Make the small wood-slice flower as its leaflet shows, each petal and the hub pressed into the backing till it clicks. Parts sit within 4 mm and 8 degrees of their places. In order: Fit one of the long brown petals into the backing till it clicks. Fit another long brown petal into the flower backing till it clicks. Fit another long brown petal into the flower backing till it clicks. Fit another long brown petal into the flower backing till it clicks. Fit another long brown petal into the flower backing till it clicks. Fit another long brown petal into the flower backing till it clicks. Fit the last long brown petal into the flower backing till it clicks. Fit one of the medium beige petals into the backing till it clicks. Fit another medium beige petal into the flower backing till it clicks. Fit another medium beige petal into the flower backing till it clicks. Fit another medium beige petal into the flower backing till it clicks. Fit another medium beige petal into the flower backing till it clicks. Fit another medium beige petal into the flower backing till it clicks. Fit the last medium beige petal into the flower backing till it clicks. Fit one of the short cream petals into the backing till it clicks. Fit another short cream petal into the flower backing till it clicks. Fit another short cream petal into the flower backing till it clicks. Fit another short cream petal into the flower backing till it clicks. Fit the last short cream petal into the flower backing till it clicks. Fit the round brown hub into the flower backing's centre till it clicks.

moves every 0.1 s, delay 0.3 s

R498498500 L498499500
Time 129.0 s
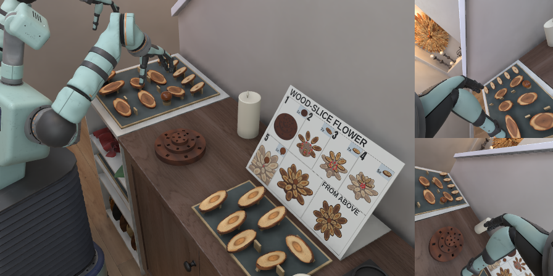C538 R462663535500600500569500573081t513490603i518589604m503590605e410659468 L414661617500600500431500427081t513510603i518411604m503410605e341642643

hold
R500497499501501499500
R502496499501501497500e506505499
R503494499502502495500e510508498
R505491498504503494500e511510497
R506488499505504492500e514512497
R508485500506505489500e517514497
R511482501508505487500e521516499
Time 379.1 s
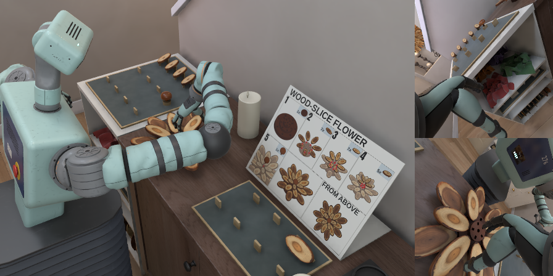C538 R489721549515595527406522474072t513498605i518582606m503582606e503678474 L353750618501600500414501449081t513510603i518411604m503410605e290707549

R529498451496498502500
R529499451496499502500
R529499452495499502500
R529499452495498502500
R529499452496498502500
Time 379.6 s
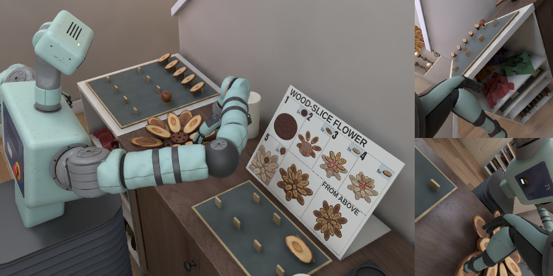C538 R505721522511597521406517470071t513498605i517581606m504581605e506673453 L354750618501600500414501449081t513510603i518411604m503410605e290707549

R528499453496498502500
R528499453496498502500
R529498452495498502500
R529498452495498501500
R529498453496499501500
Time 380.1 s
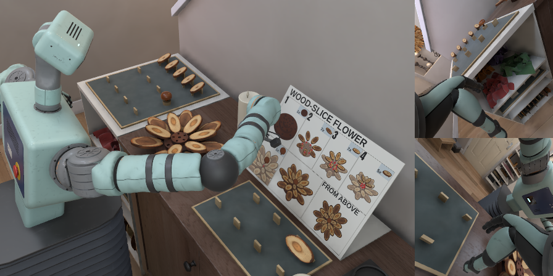C538 R521721496506599515407511466071t513498605i517581606m504581605e504668439 L354750618501600500414501449081t513510603i518411604m503410605e290707549

R529499452496499501500
R529499452495498501500
R529499453495498501500
R529498453496498501500
R528499454496498501500
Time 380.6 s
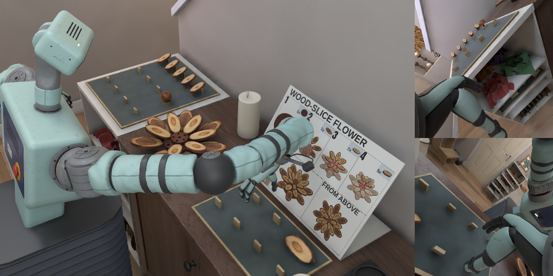C538 R537721470503600507408505462071t513498605i517581606m504581605e502664434 L354750618501600500414501449081t513510603i518411604m503410605e290707549

R525503459496498501500
R520507466496499500500
R512512480497499499500
R504514492
R501508498
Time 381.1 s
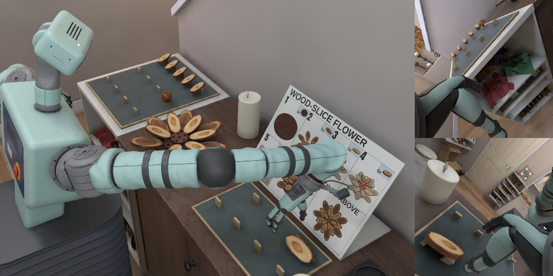C538 R551723446500600501408500460071t513498605i517581606m504581605e504666440 L354750618501600500414501449081t513510603i518411604m503410605e290707549

R499502500
R499499500500500500500
hold
hold
hold
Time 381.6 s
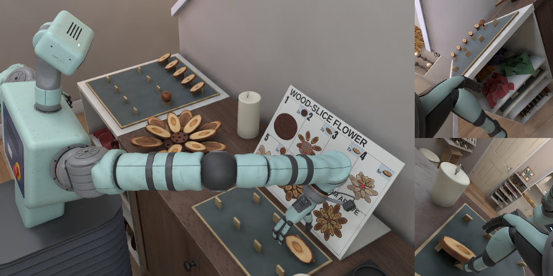C538 R553727444500600500409500459071t513498605i517581606m504581605e504669441 L354750618501600500414501449081t513510603i518411604m503410605e290707549

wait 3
R498498500
hold
R498499500
hold
hold
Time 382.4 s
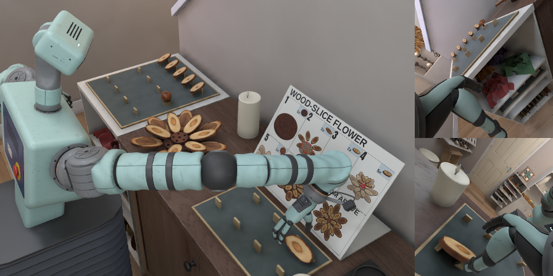C538 R553727445500600500409500459071t513498605i517581606m504581605e504669441 L354750618501600500414500449081t513510603i518411604m503410605e290707549

R499506498500499500500
R500513497
R500514498
R499511499
R496505498
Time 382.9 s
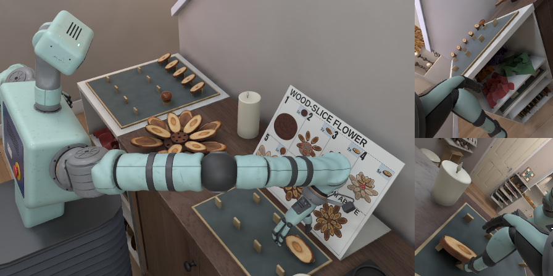C538 R553731444500600500409500458071t513498605i517581606m504581605e505671441 L354750618501600500414501449081t513510603i518411604m503410605e290707549

R494500497
R492499497
R492501496
R492502496
R492503496
